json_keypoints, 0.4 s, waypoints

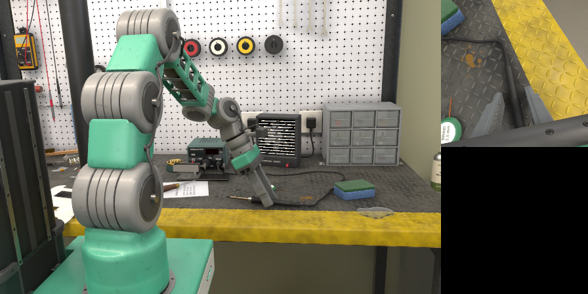R 295 420 18, 46 -9 -88, -19 -98 0, 36. Camera 326 -598 422, -15 96 -24, 99 14 -4
{"arm": {"points": [240.2, 430.8, 123.6, 300.6, 447.7, 17.5, 290.1, 392.3, 17.7]}}

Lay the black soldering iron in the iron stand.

{"arm": {"points": [240.1, 430.6, 123.5, 297.1, 430.0, 17.5, 293.4, 409.9, 17.5]}}
